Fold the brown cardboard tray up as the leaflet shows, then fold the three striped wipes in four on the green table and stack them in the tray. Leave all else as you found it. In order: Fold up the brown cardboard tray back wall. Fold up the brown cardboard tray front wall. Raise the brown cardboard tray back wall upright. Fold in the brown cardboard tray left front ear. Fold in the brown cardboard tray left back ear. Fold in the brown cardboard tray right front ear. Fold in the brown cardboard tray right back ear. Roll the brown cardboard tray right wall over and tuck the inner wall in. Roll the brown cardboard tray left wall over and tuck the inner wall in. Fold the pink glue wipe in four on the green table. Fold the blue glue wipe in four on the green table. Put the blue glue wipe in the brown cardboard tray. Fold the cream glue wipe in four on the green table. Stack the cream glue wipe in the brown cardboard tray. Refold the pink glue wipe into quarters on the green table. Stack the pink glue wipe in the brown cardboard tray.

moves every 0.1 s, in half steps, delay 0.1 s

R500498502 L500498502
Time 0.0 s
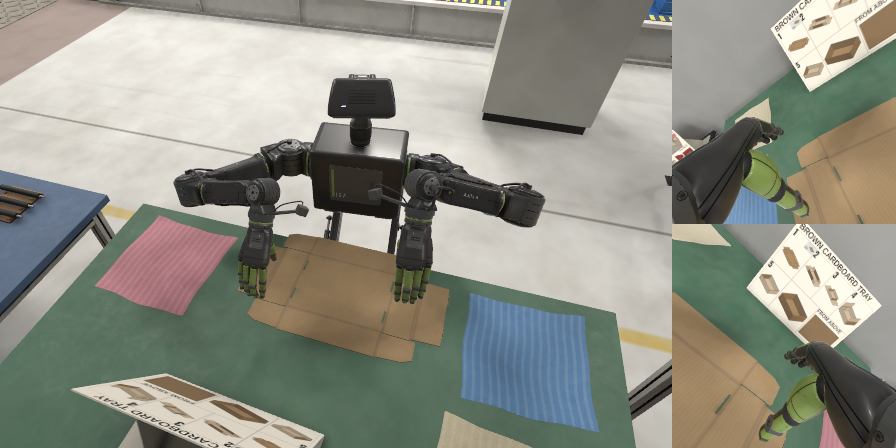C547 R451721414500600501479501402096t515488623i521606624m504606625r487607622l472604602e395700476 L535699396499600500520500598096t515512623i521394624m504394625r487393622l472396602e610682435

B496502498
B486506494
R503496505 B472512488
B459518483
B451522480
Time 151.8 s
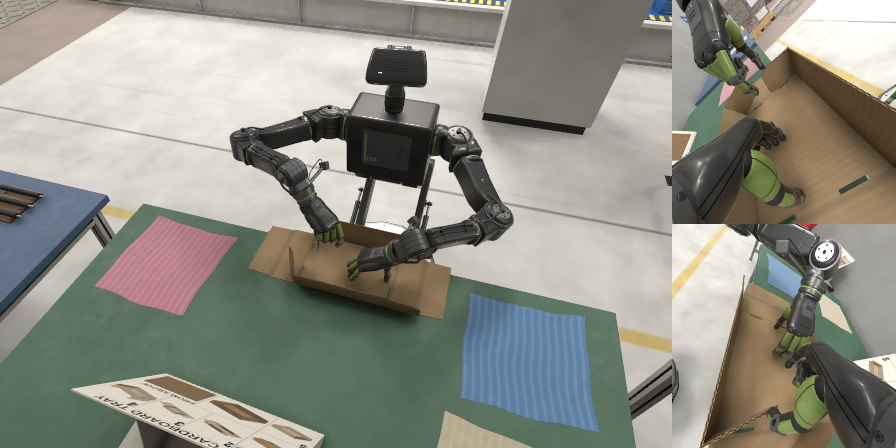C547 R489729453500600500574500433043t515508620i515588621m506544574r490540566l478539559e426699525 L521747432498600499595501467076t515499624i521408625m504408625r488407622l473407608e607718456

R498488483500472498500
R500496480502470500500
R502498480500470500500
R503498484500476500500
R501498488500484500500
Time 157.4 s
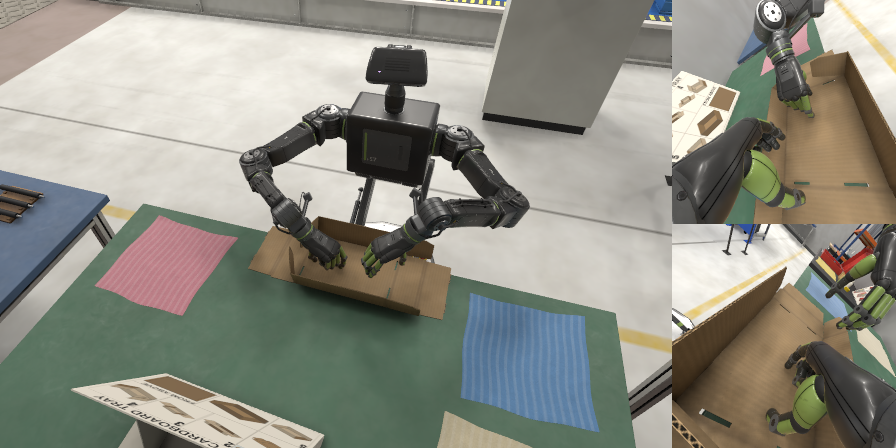C547 R489749445500600500595500468044t515506620i515586621m506544574r490540566l478539559e433712515 L529726426501600501599499511074t515502624i519403626m504424621r487418620l473412609e614705457

Lr502521460l503532452
Ll501509464
Rt499501500i500503500 Lm500501496l499497485
R500518502 Lr500500498l501500496
Ri500503500 Lr500500498l501500498
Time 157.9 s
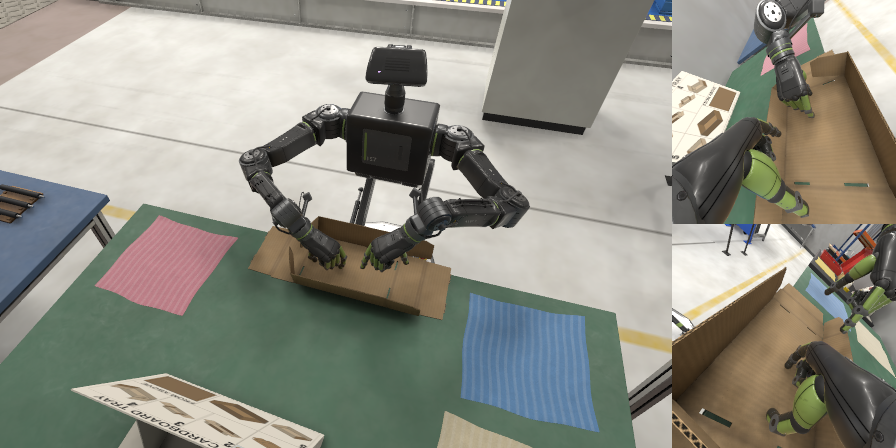C547 R489749445500600500595500468044t515506620i515587621m506544574r490540566l478539559e433712515 L529725426501600501599499511072t515512623i515395624m506457575r490460571l478461563e614705457

Ri500503500 L500498498500496500500t500489502i500517500r500499496l501500497
Rt499501499 L503498495500490500500t500488501i500518497
L508498491500484500500t500487501
L513500486500476500500t500491497
L514500485500470500500t500493499i500504499m500500499r500500499
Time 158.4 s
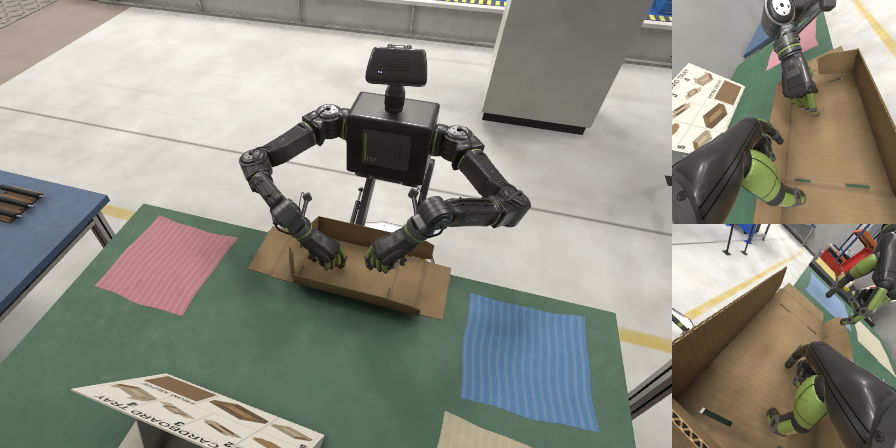C547 R489749445500600500595500468044t515507619i515587620m506544574r490540566l478539559e433712515 L530725424501600502598499520049t515499624i515413621m506457575r490460567l479461560e615705457

Rt498502500 L514500483498470500500t501485501i501514499m500500497r500500497l500500498
L514498483498470500500t500501499i500499500m501500500r500500499l499500500
Rt498503500i500502501 L514498483500470500500t500497499i500501500l500499500
L514498485500470500500t499505496i499492501m500500501r500500501l500500501e511488504
L514500485498470500500e509484504
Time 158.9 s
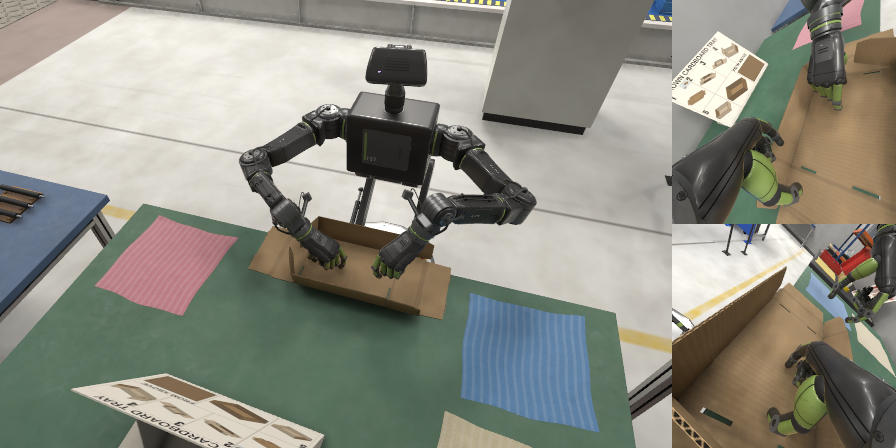C547 R489749445500600500595500467043t514508619i515588621m506544574r490540566l478539559e433712516 L533726419500600502588499547039t515491623i516417621m507457574r490460565l478461559e619704458

L514500485498472500500
L514500483500472500500
L514498483500470500500
L514498483498470500500
Ri499502502 L514498483498470500500t499500500
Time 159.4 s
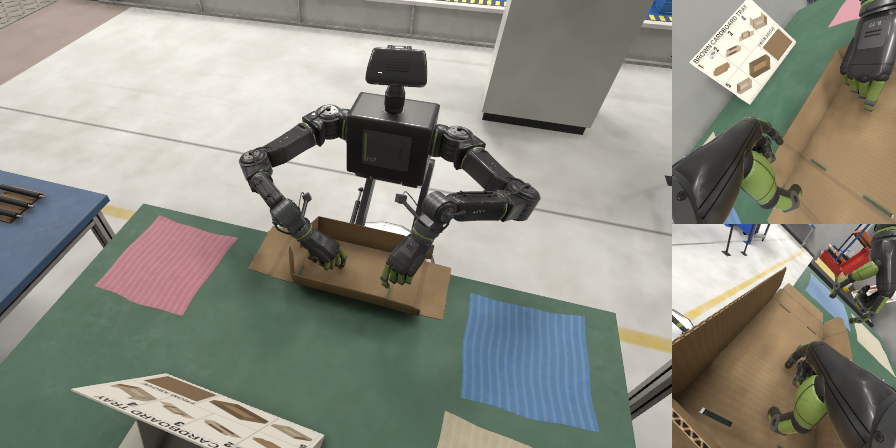C547 R489749445501600500595499467042t514509619i515587621m506544574r490540566l478539559e433713516 L537726415500600501572499570044t515494620i515413621m506457574r490460566l478461560e621701459

L514500485500470500500t500500499
Rt499501500 L512500484500472500500
Rt501498501i500504501 L512500484498472498500t501500500
Rt502497501i500504500 L514500483498470500500
L514498483500470500500
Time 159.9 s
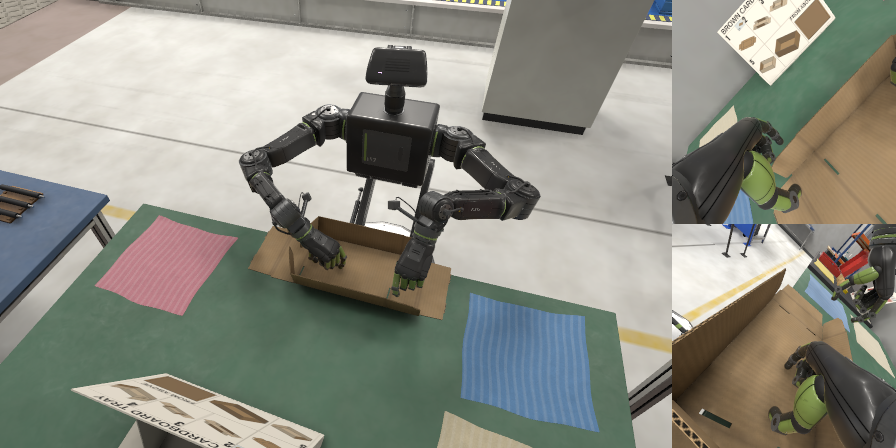C547 R489749445502600499595498468040t513509619i515586622m506544574r490540566l478539559e433713516 L541726410500600500550500587043t515493620i515413621m506457574r490460566l478461560e621700459

Rt501496501i500505500 L512498484500474500500
L508498490500480500500
Rt501496501 L505500495498488500500
R499518504502500502500t500495501i499506500
L500498500500498498500
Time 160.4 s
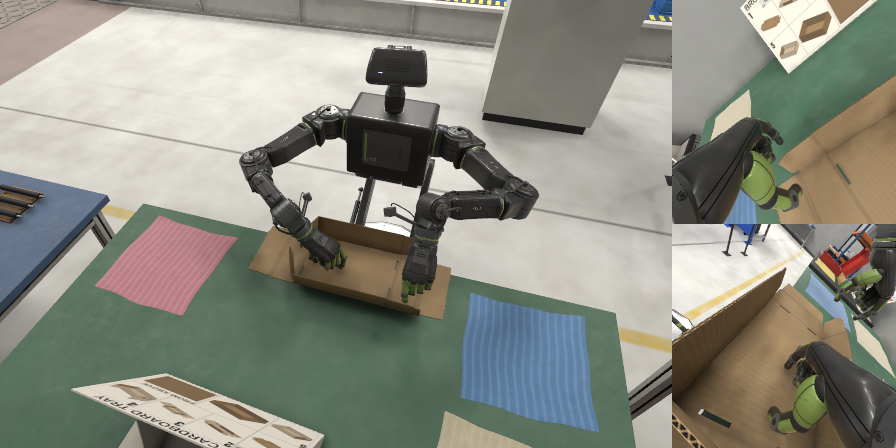C547 R489749445501600499595499468041t514509620i515586621m506544574r490540566l478539559e433712515 L543726407499600500532500595043t515493620i515413621m506457574r490460566l478461560e619699459

Rt501494500
Rt501494500 L498498502500500500500
Rt502493500i500505499 L500502502
L502508500
Rt503493500 L502518498500498500500
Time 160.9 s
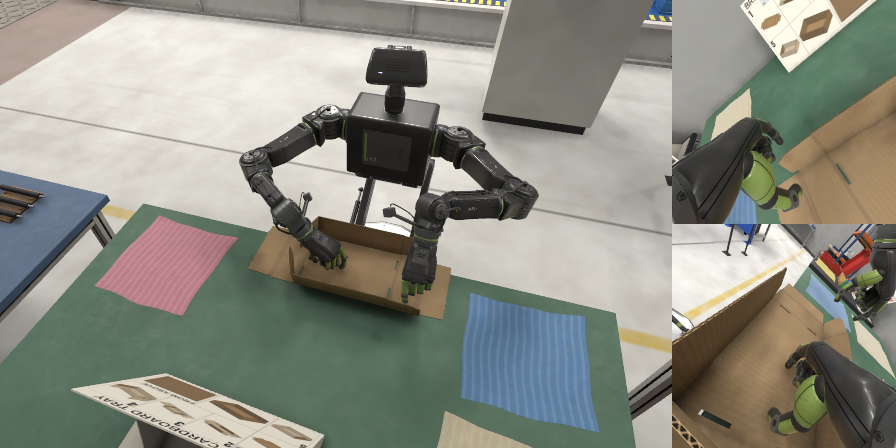C547 R490749445500600499595499468044t513508620i515589621m506544574r490540566l478539559e433712515 L543726407500600500532500595043t515493620i515413621m506457574r490460566l478461560e619699459

Rt504494500 L503526497
Ri500501501 L502528498500498500500e508508502
Rt504495500 L504528499500496500500e506506501
Rt504496500i500500501 L504528499
Rt504498500 L502532500500496500500
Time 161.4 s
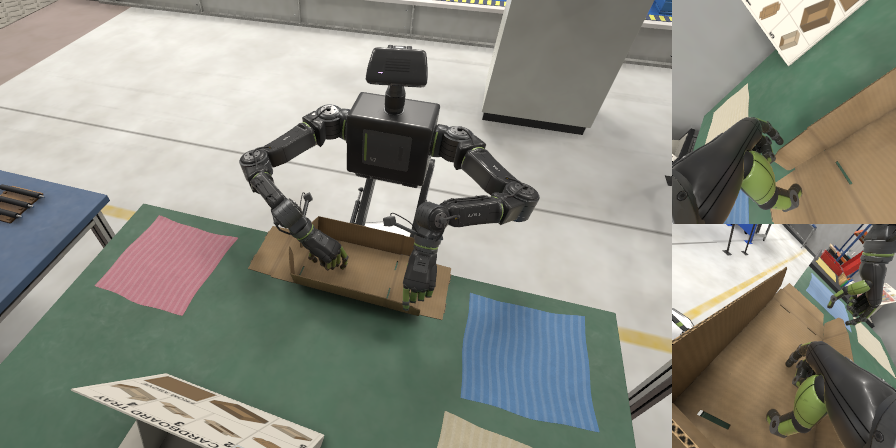C547 R490749445500600499595500468046t514506619i515590621m506544574r490540566l478539559e433712515 L544734406500600500529500596043t515493620i515413621m506457574r490460566l478461560e620701459

Ri501499501 L501526504
Rt504499500 L501520506498498500500
Rt503500500i500498501 L501510506
Rt503501500i500497501 L502502509500498500500
Rt503502499 L505496513
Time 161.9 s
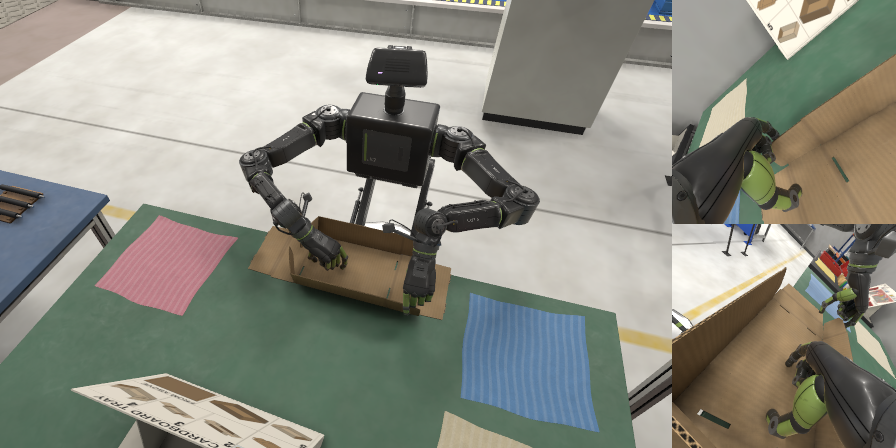C547 R490749445501600499595499468047t515505619i515591621m506544574r490540566l478539559e433713515 L545740406500600500527500596043t515493620i515413621m506457574r490460566l478461560e622704459

Rt502503499i500495500 L506494518500498500500
R497518503t500503499 L508492522500496500500
Rt499503500i501494501 L507492524500494500500
Rt497504500i501493501 L505494524500494500500
L501494523500494500500
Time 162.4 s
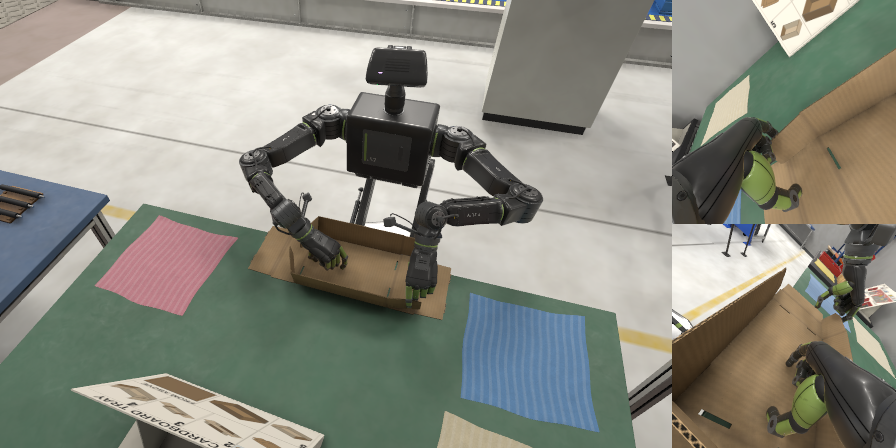C547 R489749445501600499595499468044t516508618i515591621m506544574r490540566l478539559e433713516 L547739412500600500524500597044t515493620i515412621m506457574r490460566l478461560e624704460

Rt496502500i501492501 L499494524500492500500i500501499
Ri501491501 L498494526500492500500
L496494526500494500500
Rt498500500 L495494525500494498500
R495518503i501491500 L491496525500492498500
